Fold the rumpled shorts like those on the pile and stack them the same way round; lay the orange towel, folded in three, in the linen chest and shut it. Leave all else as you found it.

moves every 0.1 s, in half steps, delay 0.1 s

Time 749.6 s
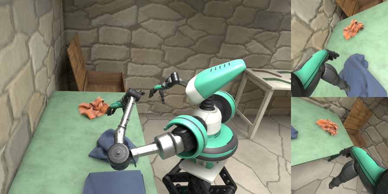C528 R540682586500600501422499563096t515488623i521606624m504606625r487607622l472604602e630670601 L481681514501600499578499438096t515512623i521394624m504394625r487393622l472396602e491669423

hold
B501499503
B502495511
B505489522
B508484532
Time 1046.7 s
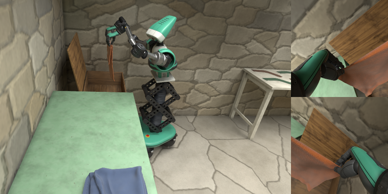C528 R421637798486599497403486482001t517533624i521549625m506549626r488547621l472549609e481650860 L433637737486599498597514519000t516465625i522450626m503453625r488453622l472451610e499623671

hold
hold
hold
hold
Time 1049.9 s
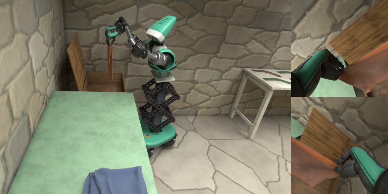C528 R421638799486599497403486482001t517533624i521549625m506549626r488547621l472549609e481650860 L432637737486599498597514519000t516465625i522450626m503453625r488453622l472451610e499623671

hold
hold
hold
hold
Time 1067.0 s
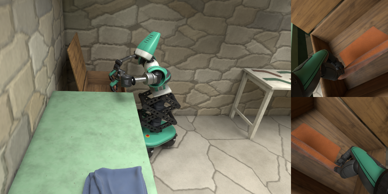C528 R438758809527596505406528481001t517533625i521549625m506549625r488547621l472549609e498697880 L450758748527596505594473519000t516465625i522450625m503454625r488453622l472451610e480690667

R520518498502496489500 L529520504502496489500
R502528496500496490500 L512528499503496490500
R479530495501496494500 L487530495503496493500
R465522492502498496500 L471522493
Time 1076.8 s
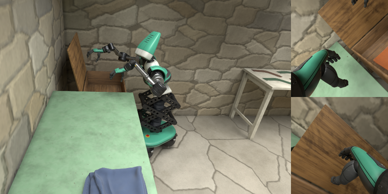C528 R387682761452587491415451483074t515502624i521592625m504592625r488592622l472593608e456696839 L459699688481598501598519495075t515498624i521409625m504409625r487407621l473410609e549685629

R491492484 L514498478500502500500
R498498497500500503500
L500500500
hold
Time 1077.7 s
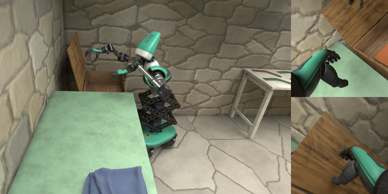C528 R384679757447584490418446484074t515502624i521592625m504592625r488592622l472593608e455696834 L463698683479598502598521494075t515498624i521409625m504409625r487407621l473410609e558687630

R507450500500500503500e515480480 L506454501e514442502
R506444501e517472479 L506448501e511436502
R503444500e516470477 L501446502e506440501
R500454500e516468481 L498452501e504444502
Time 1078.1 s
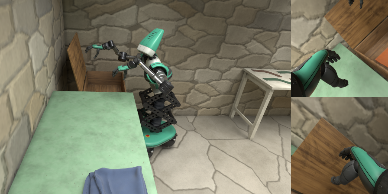C528 R385669757445583489418444484074t515502624i521592625m504592625r488592622l472593608e457692831 L464689683478598502597522494075t515498624i521409625m504409625r487407621l473410609e560678631

R497458500e517466486 L499456498e507448503
R498460501e516466489 L500458500e507450503
R500460500e516466489 L500460500e506452501
R500464500e516466489 L500462500e506454501
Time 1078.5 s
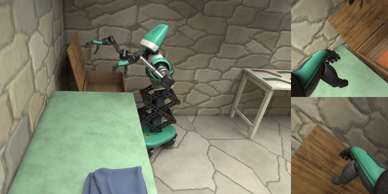C528 R385659757446583490418445484074t515502624i521592625m504592625r488592622l472593608e461684827 L463678683478598502597522493075t515498624i521409625m504409625r487407621l473410609e561666631

R499462498e516466489 L500460500e504454502
R499462498e517468486 L498462501e503456500
R498462501e516468484 L498462501e501458502
R497466500e516472484 L500464500e501460502
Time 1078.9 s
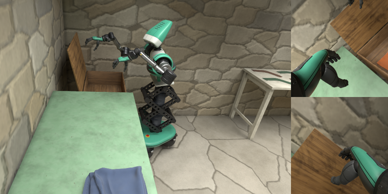C528 R385650757446583490418445484074t515502624i521592625m504592625r488592622l472593608e464677824 L463670683478598501597522494075t515498624i521409625m504409625r487407621l473410609e561656631

R497472500499500498500e516476481 L499470498e501464502
R497484500e517484483 L497480500e501468502
R497496500e511500485 L497494500
Re503508490
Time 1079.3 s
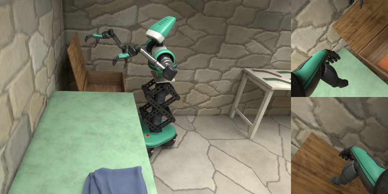C528 R384644757447584489418445484074t515502624i521592625m504592625r488592622l472593608e468671821 L463663683479598501597521493075t515498624i521409625m504409625r487407621l473410609e562648632

R498504501502500499500 L500502500500500497500
hold
L500496500500500500500
R502496499
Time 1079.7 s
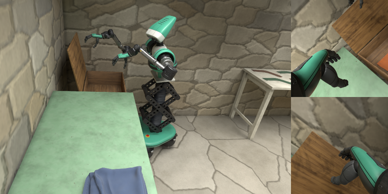C528 R384645757447584490417446484074t515502624i521592625m504592625r488592622l472593608e468672819 L462664683480598502598520494075t515498624i521409625m504409625r487407621l473410609e561648632

R489498498500500503500
R470498499
R450500498499500506500
R437500498497500507500
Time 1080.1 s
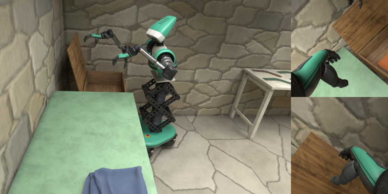C528 R381645757446584490418445484074t515502624i521592625m504592625r488592622l472593608e468671818 L463664683479598502598521494075t515498624i521409625m504409625r487407621l473410609e561648632

R432500497499500508500
R430500498499500508500
R430502498499500508500
R430504498497500510500
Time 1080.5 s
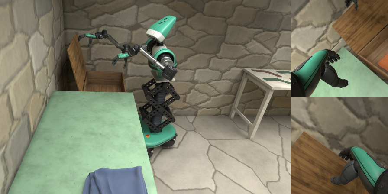C528 R364646756442581489421441484074t515502624i521592625m504592625r488592622l472593608e466666812 L463664683479598501598521494075t515498624i521409625m504409625r487407621l473410609e561648632

R432508497499500508500
R434512497499500508500
R447514498
R464512501498500504500
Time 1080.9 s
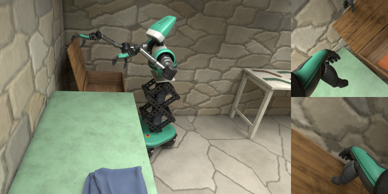C528 R351647755438578488424437484074t515502624i521592625m504592625r488592622l472593608e465660807 L463664683479598501598521494075t515498624i521409625m504409625r487407621l473410609e561648632

R481504501
hold
hold
hold
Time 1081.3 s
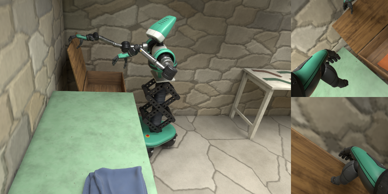C528 R346649755437577487425436485074t515502624i521592625m504592625r488592622l472593608e465657803 L463664683479598502598521494075t515498624i521409625m504409625r487407621l473410609e561648632

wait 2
R498502501
R496504501
R492504499
R492504499
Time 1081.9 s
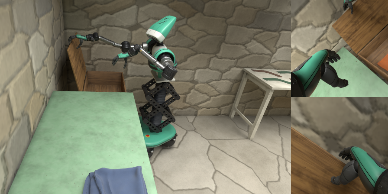C528 R346650755437577487425436485074t515502624i521592625m504592625r488592622l472593608e465656803 L463664683479598502598521494075t515498624i521409625m504409625r487407621l473410609e561648632

R492506499501502502500
R492508499
R493508497500500500500
R494508499
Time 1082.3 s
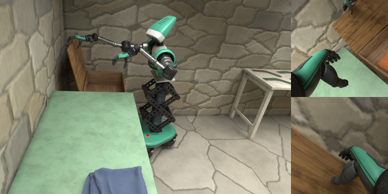C528 R344651755436576488425435485074t515502624i521592625m504592625r488592622l472593608e465654801 L463664683479598502598521494075t515498624i521409625m504409625r487407621l473410609e561648632

R496508501
R496508501
R496508501
R497508500
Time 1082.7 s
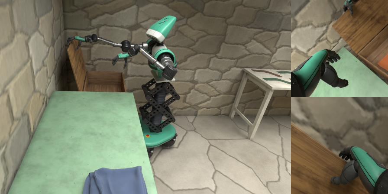C528 R342654755437576488425436485074t515502624i521592625m504592625r488592622l472593608e466653799 L463664683479598502598521494075t515498624i521409625m504409625r487407621l473410609e561648632

R497510500
R497512500
R498510501
R500510500
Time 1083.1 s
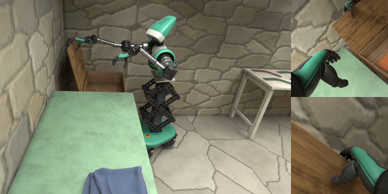C528 R342656755437576488425436485074t515502624i521592625m504592625r488592622l472593608e466653799 L463664683479598502598521494075t515498624i521409625m504409625r487407621l473410609e561648632

R500510500
R500510500
R500510500
R498512501
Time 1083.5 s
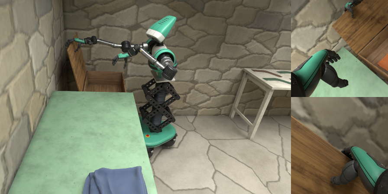C528 R341658755437576488425435485074t515502624i521592625m504592625r488592622l472594607e466655799 L463664683479598502598521494075t515498624i521409625m504409625r487407621l473410609e561648632

R498514501
R500514500
R498514501l500497501
Rl500496502
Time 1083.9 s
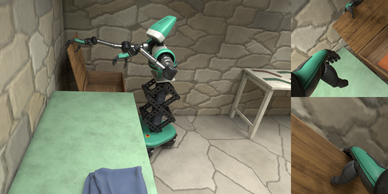C528 R342659755436576488426435485074t515502624i521592625m504592625r488592622l472597606e466655799 L463664683479598502598521494075t515498624i521409625m504409625r487407621l473410609e561648632

Rl500495502
hold
R500508500t500507500i500495500m500495500r500496500l500501499
R504506502499502496500i500489500m500490500r500490500l500502499
R510502503498502494500i500499500m500495500l500503499
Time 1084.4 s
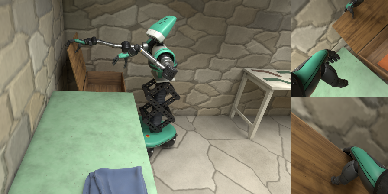C528 R342659755436576488426435485073t515503624i521591625m504591625r488592622l472597606e466655799 L463664683479598502598521494075t515498624i521409625m504409625r487407621l473410609e561648632

R515496504499500491500t500506500i500502500m500495500r500495500
R522494507499500491500t500506500i500495500m500499500r500497500l500502499
R526494506500500493500t501521498i500485500m500495499l500499501
R526496506500500493500t502532494i500477499m500493499l500498501
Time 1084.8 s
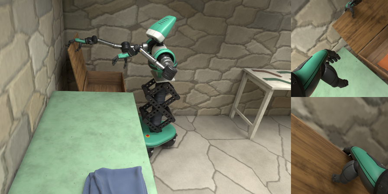C528 R344659755440579488422439485061t515511624i521591625m504583625r488583622l472601604e466658801 L462664683479598502598521494075t515498624i521409625m504409625r487407621l473410609e561648632

R523498506501500492500t502527494l500499501
R521502505503500493500t501517496i499482499m500491499r500498500
R518504505502500496500t500505499i499488500m500496500r500493500
R512506504500500497500t500499500i499492500m500499500l500499501e500510517
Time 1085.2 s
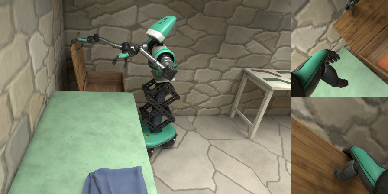C528 R350657756445583489419444485035t516528622i521581625m504576624r488581622l472600605e465660804 L463664683479598502598521494075t515498624i521409625m504409625r487407621l473410609e561648632

Rt500496501i500496500m500503501e501504512
R500510503t500494501i500497500m500503501
Rt499493502i500498501m500503501l500501499
Rt499494501i500499501l500502499
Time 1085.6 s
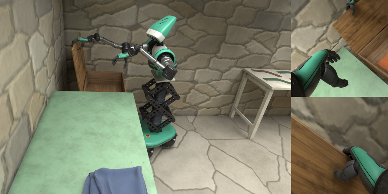C528 R351657756446583489418445485038t516525623i521579625m504575625r488575622l472598605e465661806 L463664683479598502598521494075t515498624i521409625m504409625r487407621l473410609e562648632

Rt500495500l500503498
Rt500492500i500499500m500504500r500507500l500486504 B499500500
R500500500i500499500m500504500l500486505 B500500500
Rl500488504
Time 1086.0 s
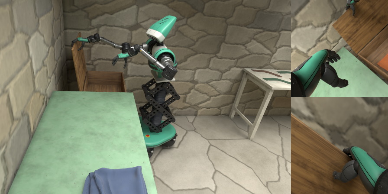C528 R351657756446583489418445485047t515517624i521582626m504578625r488576622l472598605e466661806 L463664683479598502598521494075t515498624i521409625m504409625r487407621l473410609e562648632

Rl500493502
Rl500492501
Rl501492501
Ri500501500l501493501
Rl500494501
